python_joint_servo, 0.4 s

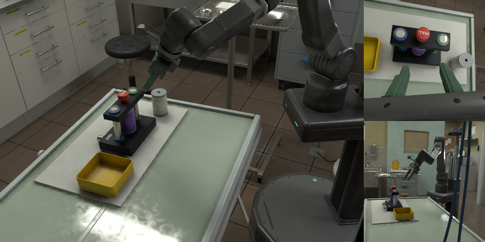R joints -29 39 69 -35 61 58, 685 163 249, 45 -32 -84, -29 -94 20, 51. Torso joints 455. Camera 633 1154 783, -3 -82 -57, -100 6 -4
arm.servo_j([-0.511, 0.683, 1.213, -0.604, 1.057, 1.010])
arm.gripper.move(0.051)
torso.move(0.455)

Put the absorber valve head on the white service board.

arm.servo_j([-0.435, 0.723, 1.125, -0.479, 0.988, 1.048])
